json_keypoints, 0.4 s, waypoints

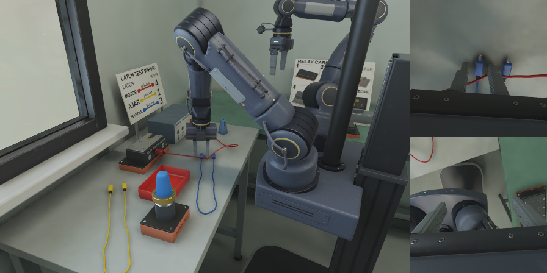R 240 -202 307, 0 0 -100, 0 -100 0, 110. L 405 101 17, 0 0 -100, -85 -52 0, 32. Base. Camera -75 840 499, 48 -77 -42, -85 -53 0
{"right": {"points": [240.1, -201.7, 427.5, 239.9, -136.7, 307.5, 239.9, -266.7, 307.5]}, "left": {"points": [405.2, 101.4, 137.0, 383.0, 87.6, 17.1, 427.0, 114.4, 17.0]}, "base": [0.0, 0.0, 0.000]}

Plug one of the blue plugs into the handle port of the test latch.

{"right": {"points": [239.5, -201.7, 427.6, 239.4, -136.8, 307.5, 239.3, -266.8, 307.6]}, "left": {"points": [405.1, 101.4, 136.9, 396.2, 96.0, 16.9, 413.4, 106.2, 16.8]}, "base": [-0.1, 0.0, 0.000]}
